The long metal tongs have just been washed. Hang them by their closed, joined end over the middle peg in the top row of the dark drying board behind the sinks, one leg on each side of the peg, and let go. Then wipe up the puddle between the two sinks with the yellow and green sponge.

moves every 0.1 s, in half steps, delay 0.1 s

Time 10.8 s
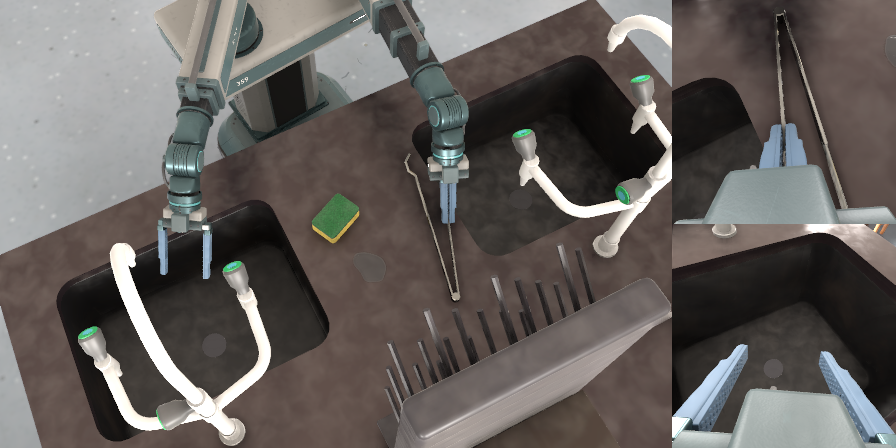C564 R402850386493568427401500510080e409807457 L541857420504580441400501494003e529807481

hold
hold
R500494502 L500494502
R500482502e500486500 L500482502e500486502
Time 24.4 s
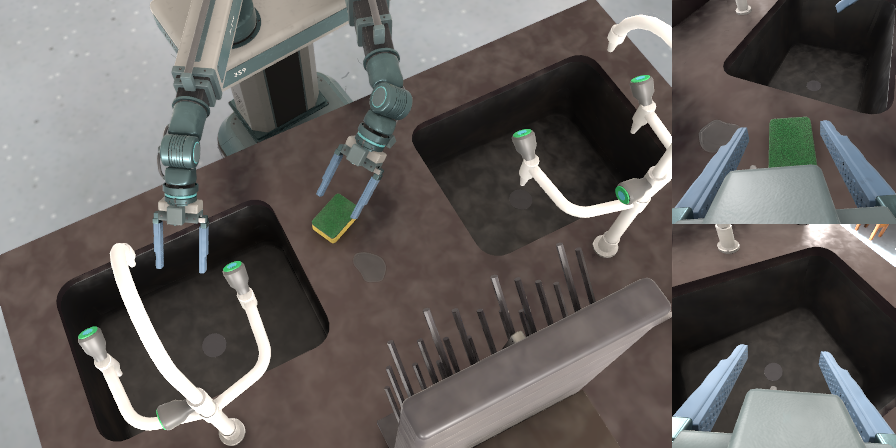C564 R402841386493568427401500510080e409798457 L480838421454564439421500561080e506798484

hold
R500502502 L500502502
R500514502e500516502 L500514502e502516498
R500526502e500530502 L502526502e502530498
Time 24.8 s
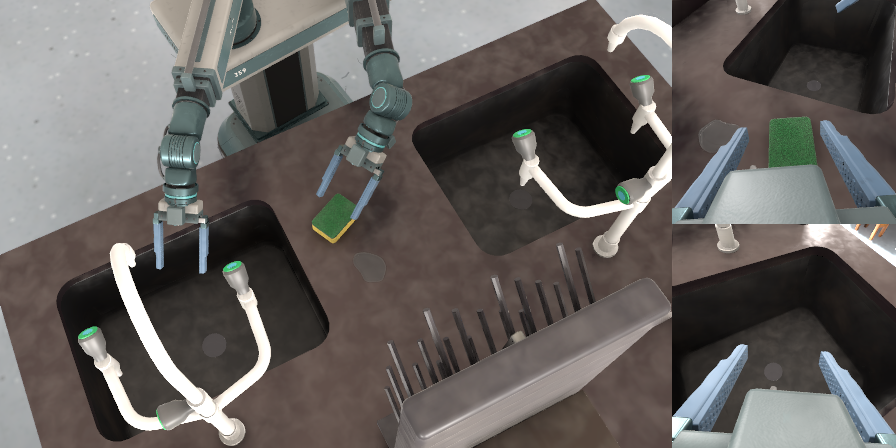C564 R402842386493568427401500510080e409798457 L480839421454564439421500561080e506798484

R500530502e500532502 L502530502e502532498
R502520502e500524502 L500522502e502524498
hold
L500498502
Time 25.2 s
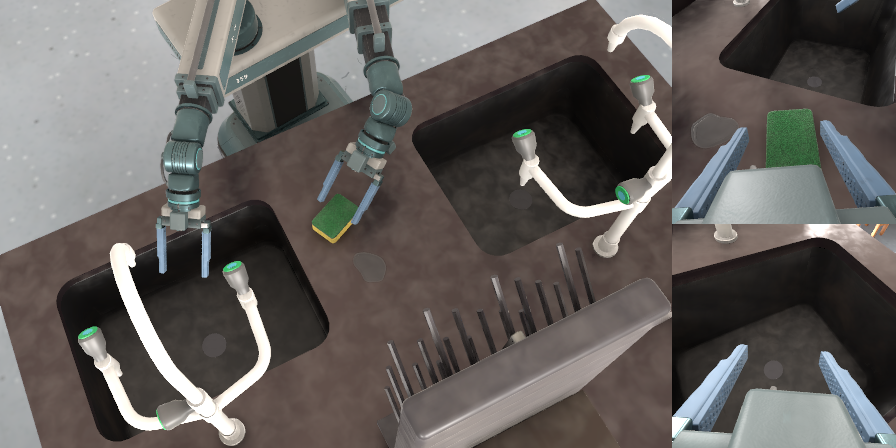C564 R402847386493568427401500510080e409804457 L480845421454564439421500561080e506804484

hold
hold
L496504502504502498500
L492512504506504494500
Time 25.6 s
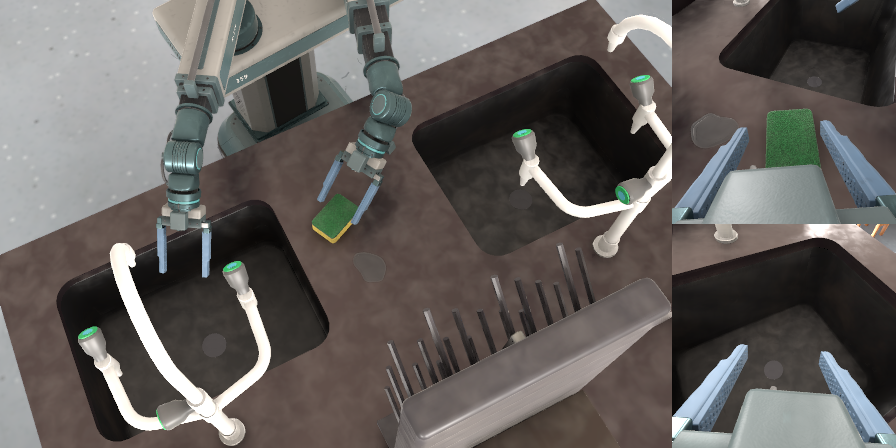C564 R402847386493568427401500510080e409804457 L480845421454565439421500561080e506804484

L490520502510504490500
L490524502514504491500
L494526502516502489500
L500526504514502489500
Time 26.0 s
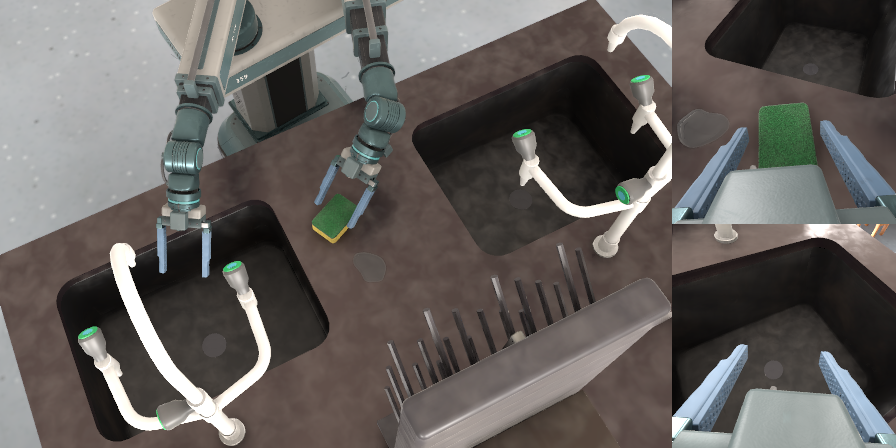C564 R402847386493568427401500510080e409804457 L478849421456572447422500563080e503804480

L502522504514500489500
L502518502512500490500
L500514504508500492500
L500508504506500494500
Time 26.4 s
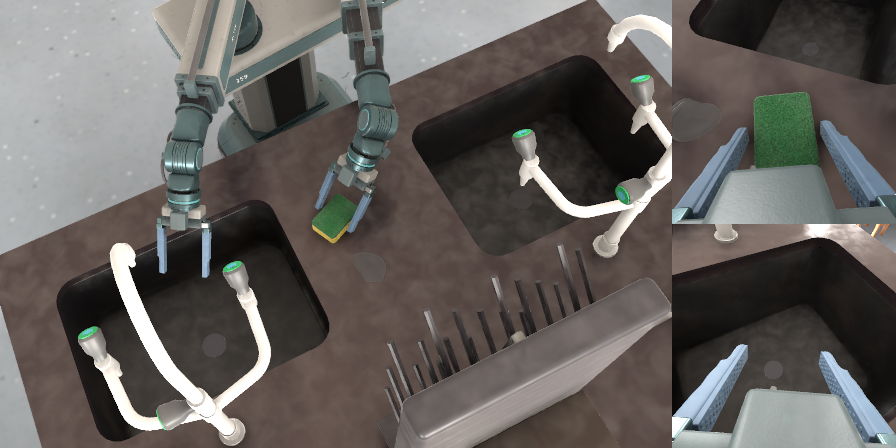C564 R402847386493568427401500510080e409804457 L478854421462580454423500563080e501804476

hold
L502500502
L502498502
L500498502500500500497
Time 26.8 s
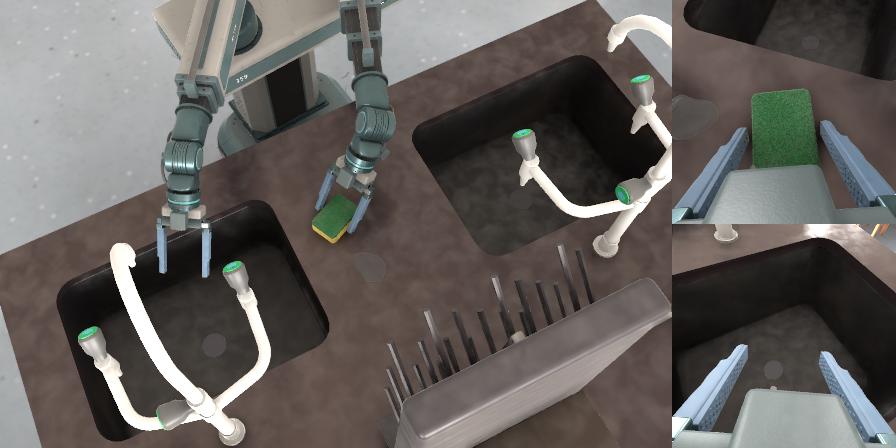C564 R402847386493568427401500510080e409804457 L479855421464582455422500563080e499804475

hold
hold
hold
L502498502500500500497
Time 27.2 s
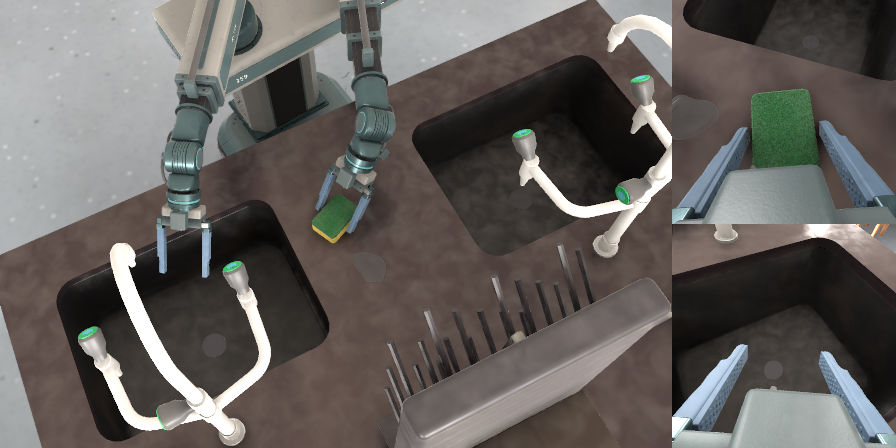C564 R402847386493568427401500510080e409804457 L478855421464582456422500563077e499804475

hold
L500496502500500500497
L500496502
L500496502500500500497
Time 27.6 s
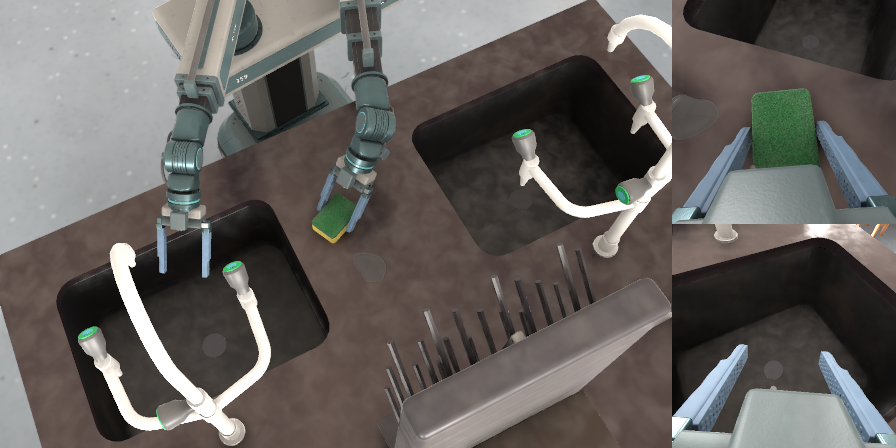C564 R402847386493568427401500510080e409804457 L479855421463582456422500563072e500804475

hold
L500498502500500500497
hold
L500498502500500500497
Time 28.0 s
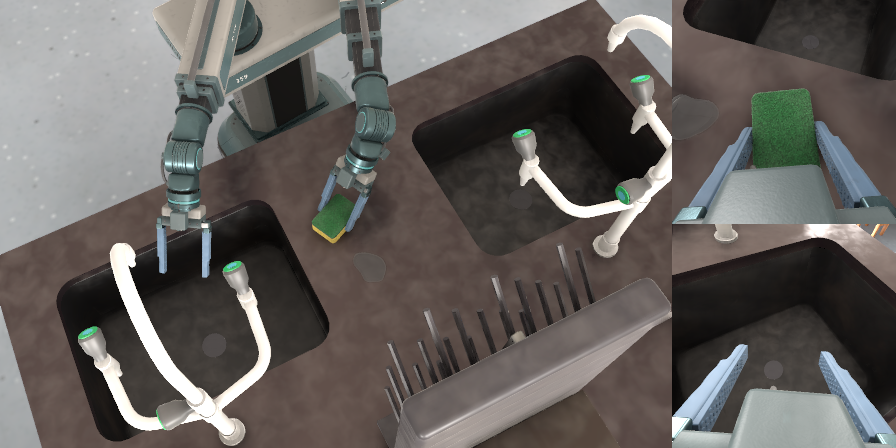C564 R402847386493568427401500510080e409804457 L479855421464582456422500563066e500804475

hold
L500496502500500500497
hold
L500496502500500500497
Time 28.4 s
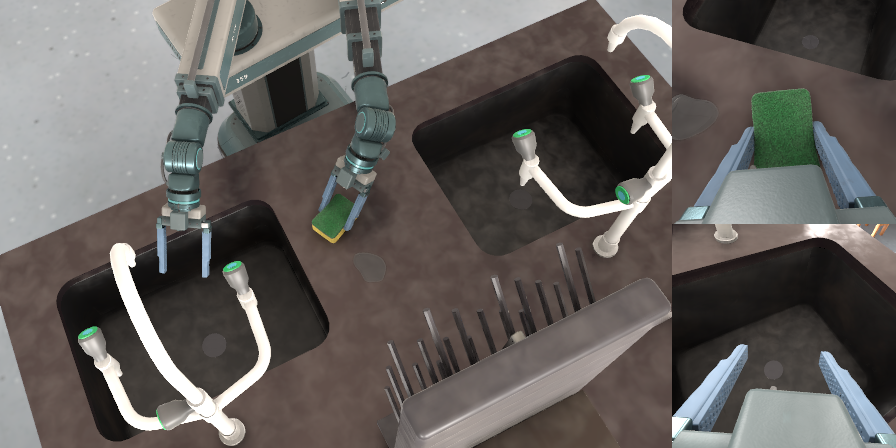C564 R402847386493568427401500510080e409804457 L479855421464582456422500563061e499804475

hold
L500496502500500500497
hold
L500496502500500500497
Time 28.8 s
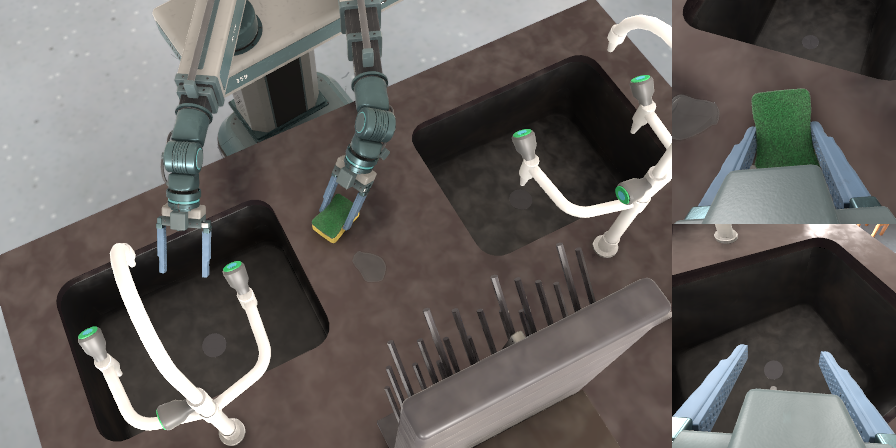C564 R402847386493568427401500510080e409804457 L479855421464582456422500563056e499804475

hold
L500496502500500500497
hold
L500496502500500500497
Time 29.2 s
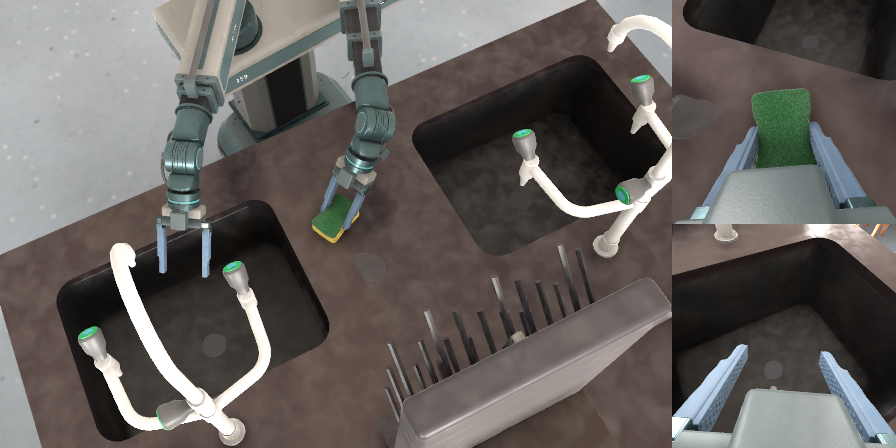C564 R402847386493568427401500510080e409804457 L479855421464582456422500563052e499804475

hold
L500496502500500500497
hold
L500496502500500500497
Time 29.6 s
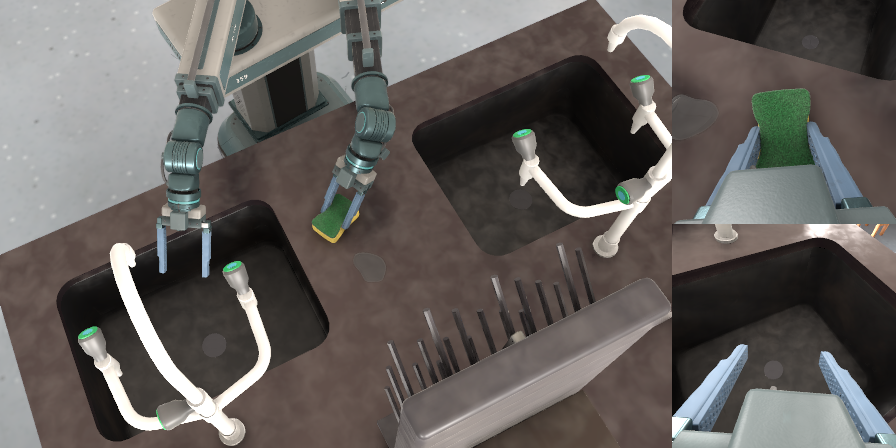C564 R402847386493568427401500510080e409804457 L479855421464582456422500563049e500804475

hold
L500496502500500500497
hold
hold
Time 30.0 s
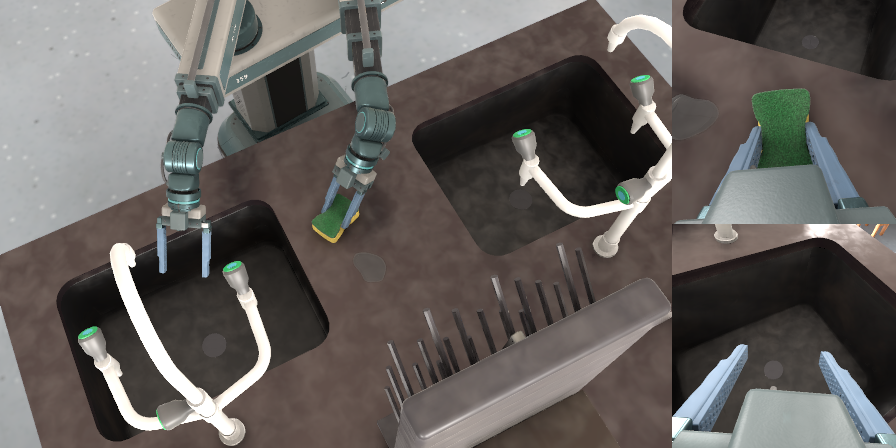C564 R402847386493568427401500510080e409804457 L479855421464582456422500563045e499804475

hold
hold
hold
L500488498494500504500
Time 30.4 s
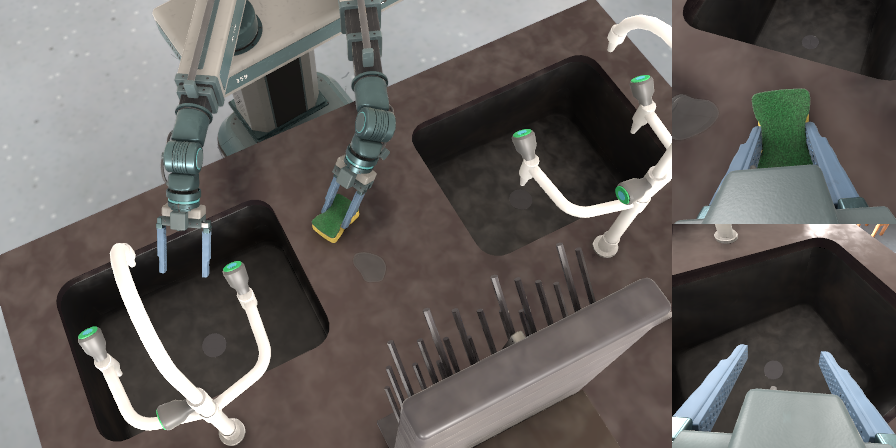C564 R402847386493568427401500510080e409804457 L479855421464582456422500563045e499804475

L500478492488500510500
L503470484483496513500
L503466476481490513500
L503474466488482510500
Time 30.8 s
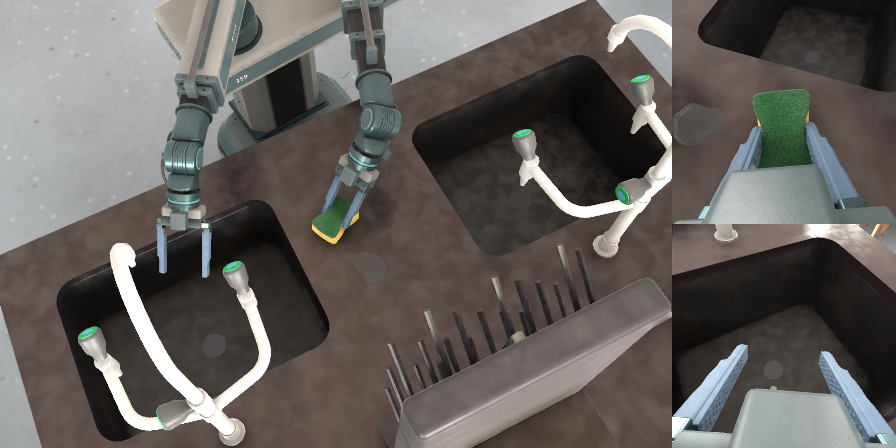C564 R402847386493568427401500510080e409804457 L479852419460577450422500562045e502804476

L504486456494474504500
L506494452498470500500
L508498456500470500500
L508508460506474496500
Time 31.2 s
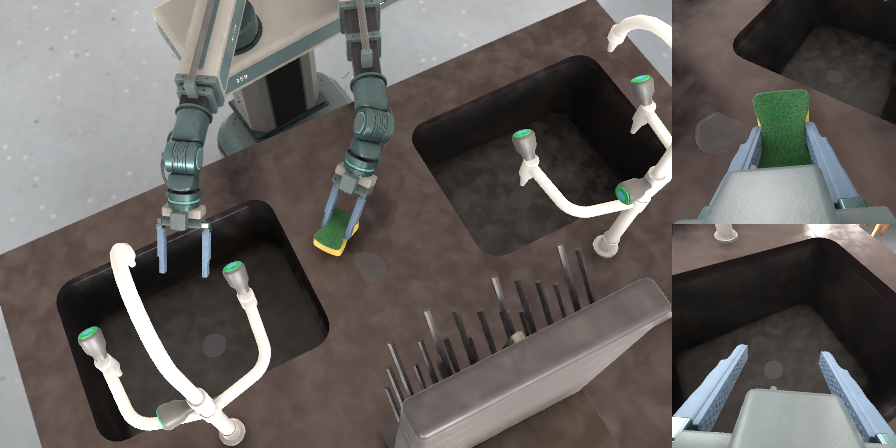C564 R402847386493568427401500510080e409804457 L480849410468572438411500546045e499804474

L507518466512480494500
L505524474518488493500
L503526484520496493500
L502520492516500493500
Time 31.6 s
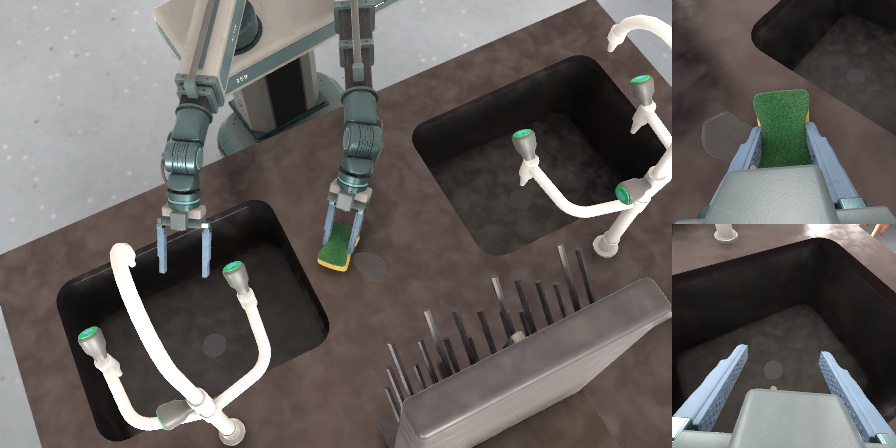C564 R402847386493568427401500510080e409804457 L481854403478579443406500535045e494804466

L502514496512500494500
L502506500
hold
hold
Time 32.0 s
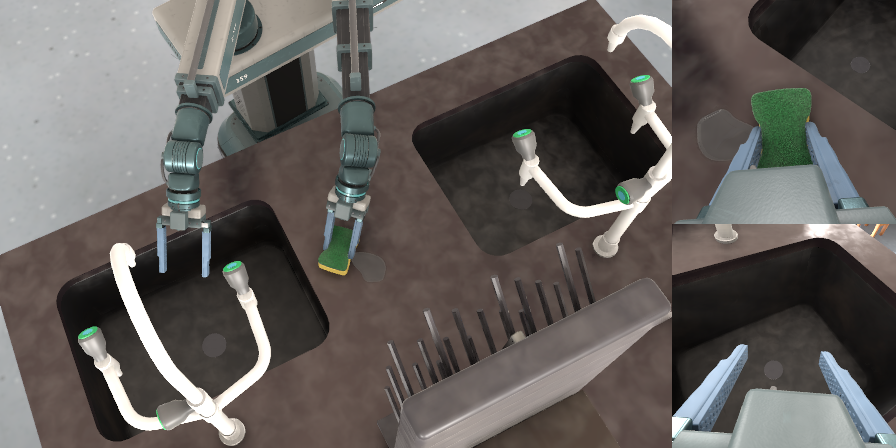C564 R402847386493568427401500510080e409804457 L481856402481583448406500535045e493804460

hold
L520500493
L541500486
L565500476
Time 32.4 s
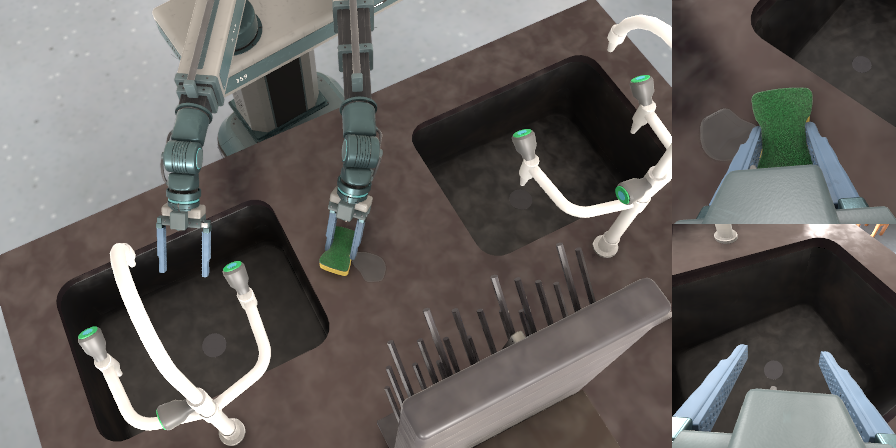C564 R402847386493568427401500510080e409804457 L483856401481584449406500535045e494804459

L579498473500500500500
L585498471
L557498480
L524498493
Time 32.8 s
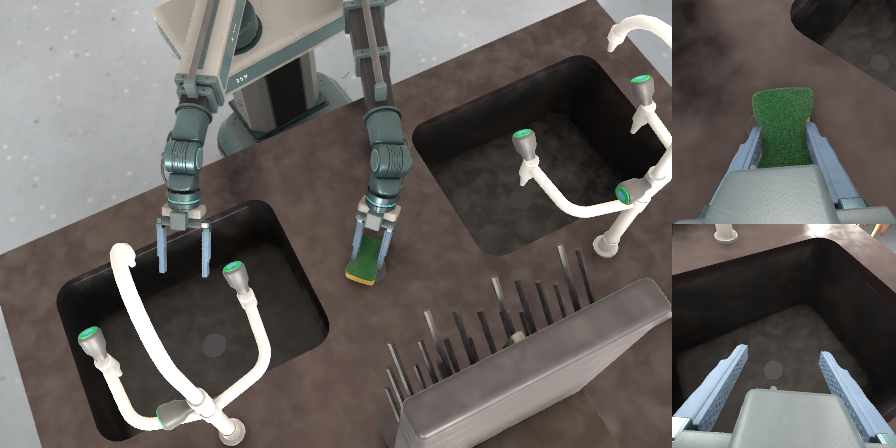C564 R402847386493568427401500510080e409804457 L498856395480584449406499535045e506804453

L506498500
L500498502500500500500
hold
hold
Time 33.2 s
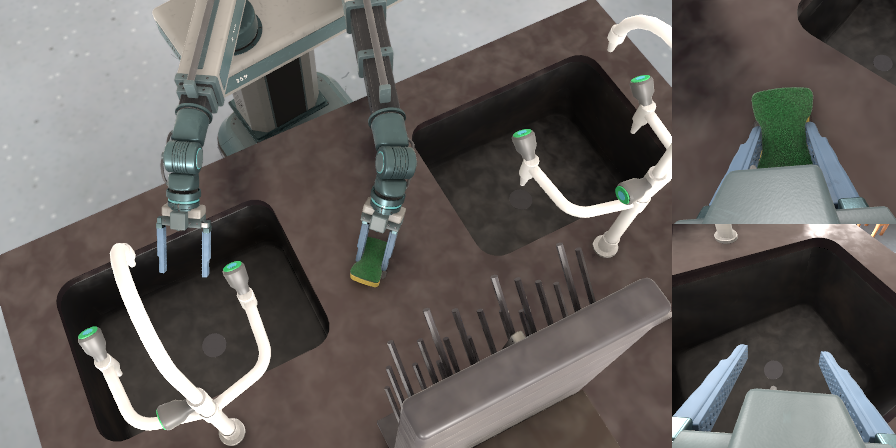C564 R402847386493568427401500510080e409804457 L498857395480584449406499535045e508804452

hold
hold
L520498495
L543498488498500496500
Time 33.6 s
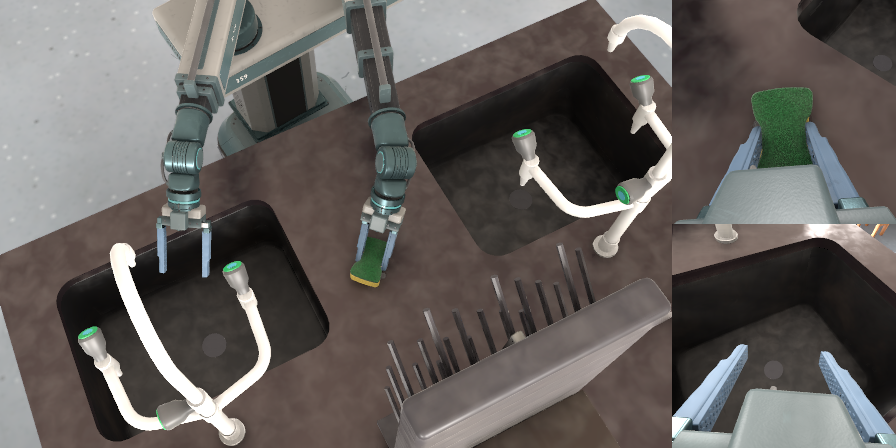C564 R402847386493568427401500510080e409804457 L498857395480584449406499535045e508804452

L565498478
L575498473
L559498468
L525498471
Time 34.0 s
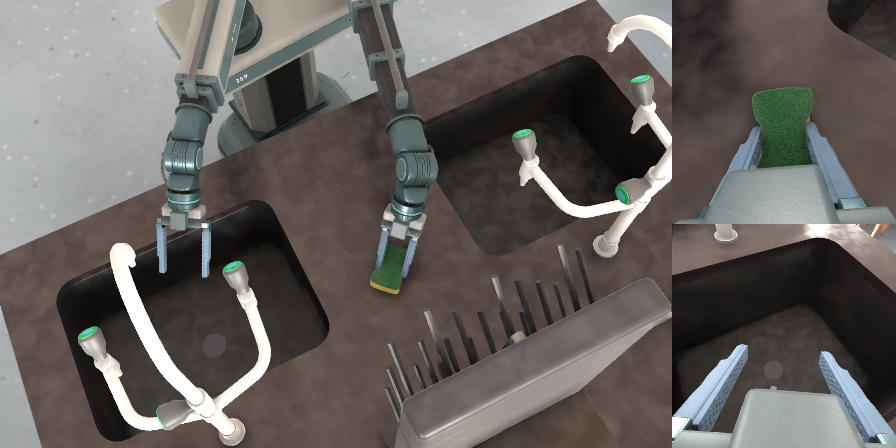C564 R402847386493568427401500510080e409804457 L511856390481584448406500535045e517804448

L476498491
L439498514
L417498531
L413498535
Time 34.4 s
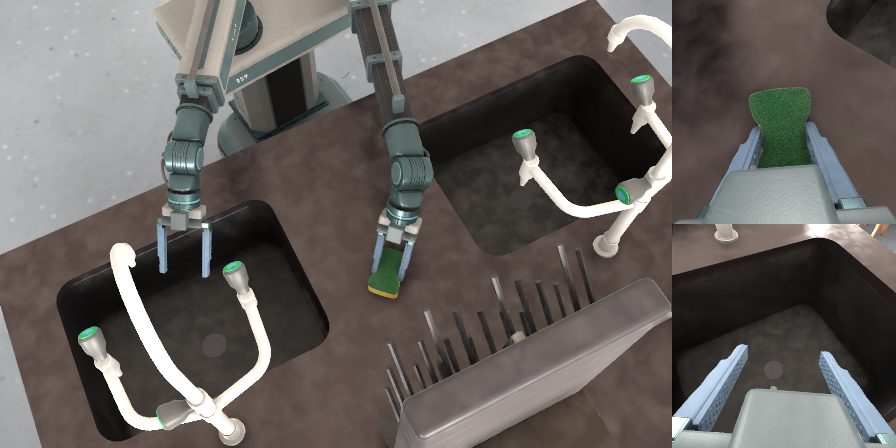C564 R403847386493568427401500510080e409804457 L505857389482584448406501535045e515804446

L411498535
L415498535
L430498539
L455498538
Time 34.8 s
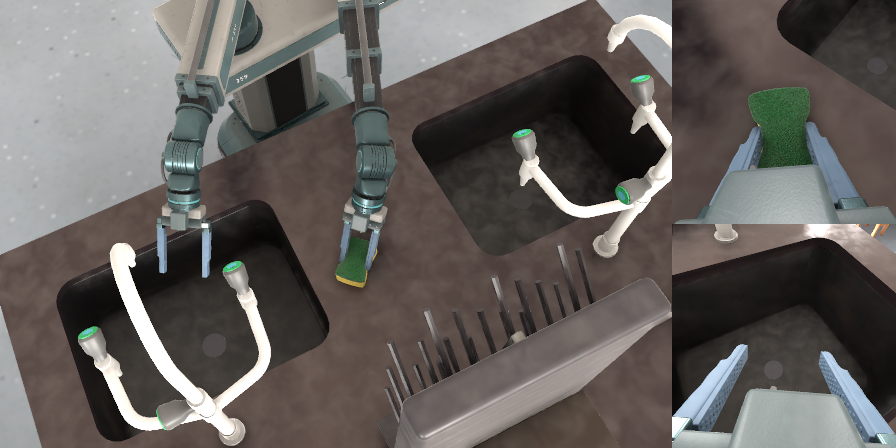C564 R402847386492568427401500510080e409804457 L488857396482584448406501535045e500804453

L505498518
L552498492
L581498475
L589498471
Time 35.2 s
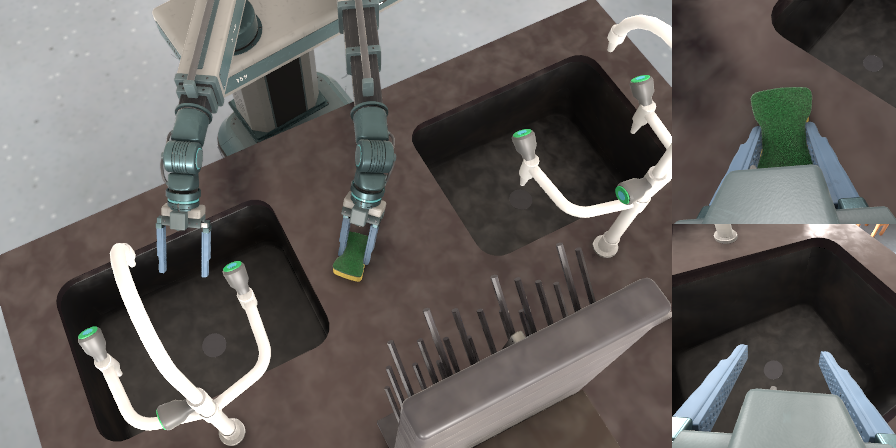C564 R402847386493568427401500510080e409804457 L491856398481584448406501535045e499804456

L589498471
L587498469
L581498463
L565498462
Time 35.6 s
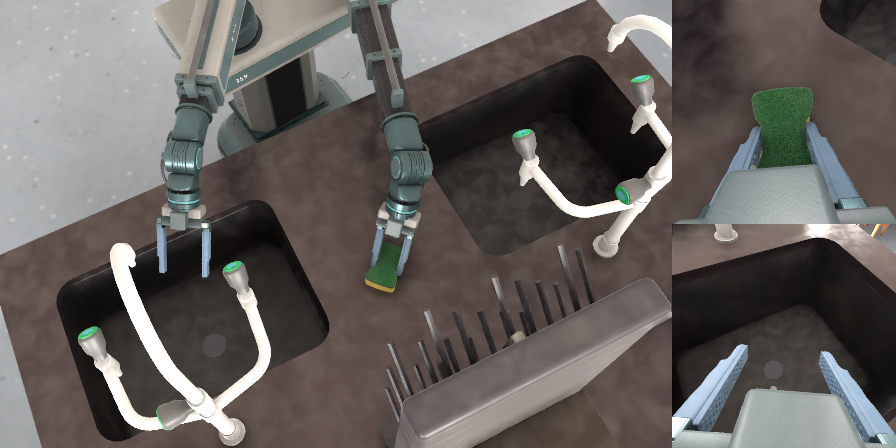C564 R402847386493568427401500510080e409804457 L506856392481583448406500535045e515804449

L511498482
L454498506
L419498525500500500500
L411498533
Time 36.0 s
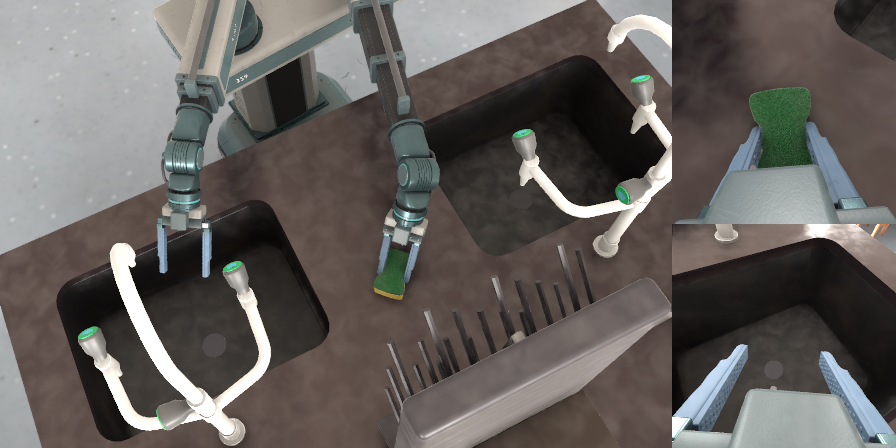C564 R403847386493568427401500510080e409804457 L508857388481584448406501535045e517804445

L411498535
L413498533
L421498531
L431498527
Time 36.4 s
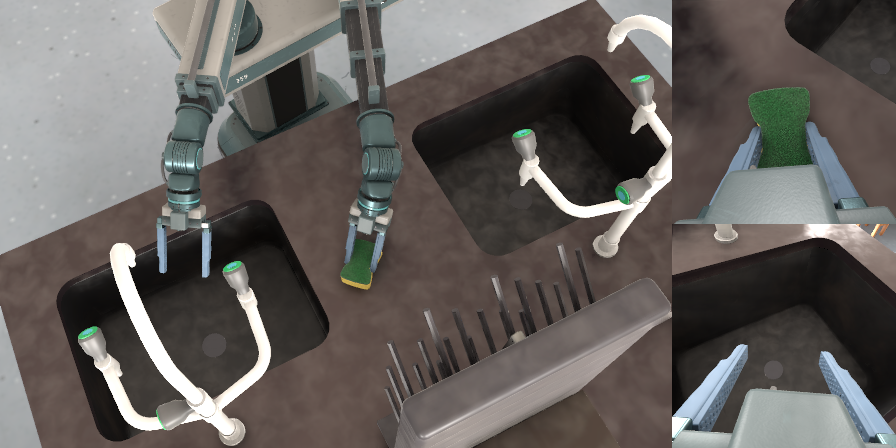C564 R402847386492568427401500510080e409804457 L491857395482584448406501534045e502804452

L445498522
L459498516
L478498511
hold
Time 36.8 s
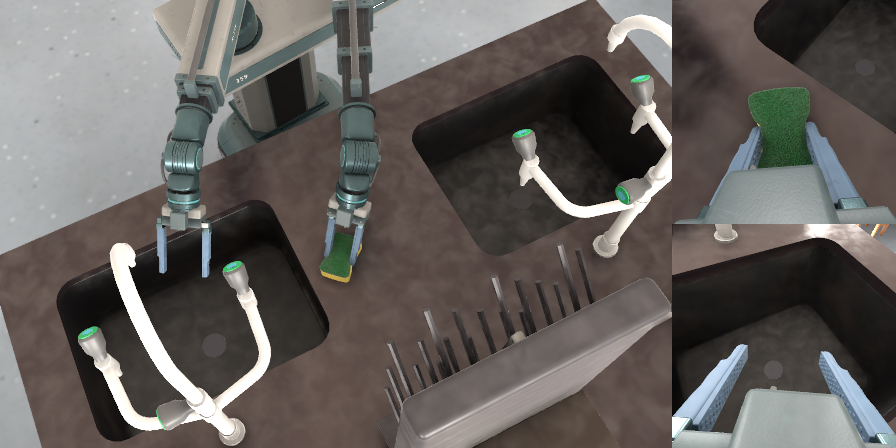C564 R402847386492568427401500510080e409804457 L481857398482584448406501534045e493804456

hold
hold
L496490506494502504500
L494480508488502508500
